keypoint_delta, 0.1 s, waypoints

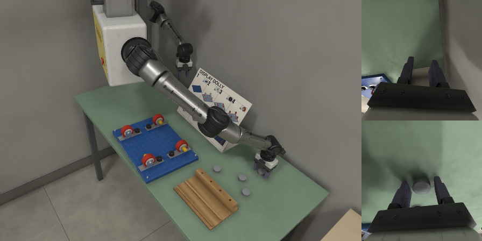R 460 1035 896, 0 100 0, 63 0 -78, 53. L 68 904 1557, 0 100 0, 98 0 19, 36. Base. Camera 1052, 4 63 77, 100 -6 0

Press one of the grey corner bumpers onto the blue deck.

R500500500525500468475500530 L500500500500500499500500499 B499500500
